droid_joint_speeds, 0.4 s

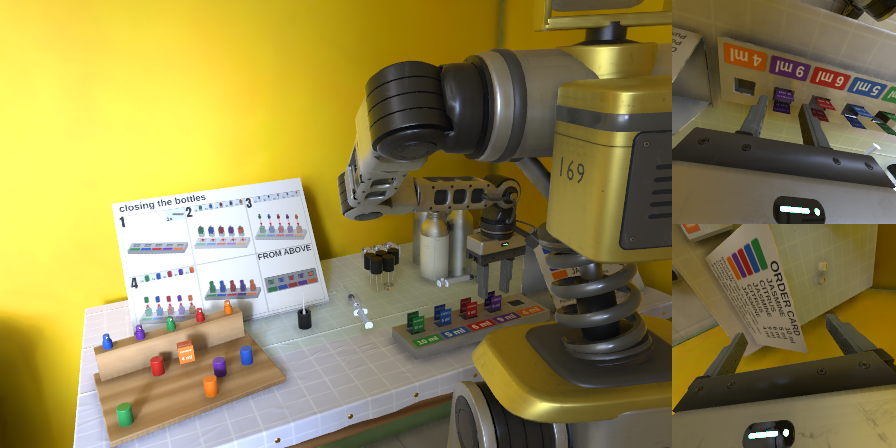R joints 36 57 -33 114 58 -87 -62, 467 -290 981, 37 7 -93, 91 17 37, 110. L joints 57 6 -88 82 -122 84 94, 385 -40 821, 1 0 -100, -29 96 -1, 44. Torso joints 473. Base. Camera -532 367 1293, 94 -9 -31, -11 -99 -4

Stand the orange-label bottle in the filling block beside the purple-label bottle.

[0.00, 0.00, 0.00, 0.00, 0.00, 0.00, 0.00, 0.00, 0.18, 0.40, 0.18, 0.64, 0.21, 0.31, 0.12, 0.60, 0.000, 0.000, 0.000, 0.000]
